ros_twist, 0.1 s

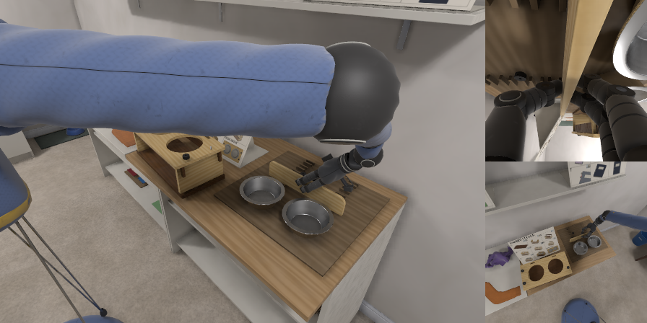R 819 -530 73, 9 66 -74, -99 16 3, 4, tips 0 -14 175, 15 12 178, -15 12 177. Base. Camera 55 -794 685, 68 48 -56, 57 -82 0

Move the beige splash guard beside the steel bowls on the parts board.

twist: {linear: {x: 0.000, y: 0.000, z: 0.000}, angular: {x: 0.00, y: 0.00, z: 0.00}}
gripper: {position: 0.000}
thumb: {thumb_x: 0.000, thumb_y: -0.145, thumb_z: 0.060}
index: {index_x: 0.000, index_y: 0.120, index_z: 0.050}
middle: {middle_x: 0.000, middle_y: 0.121, middle_z: 0.041}
cmd_vel: {linear: {x: 0.000, y: 0.000}, angular: {z: 0.00}}
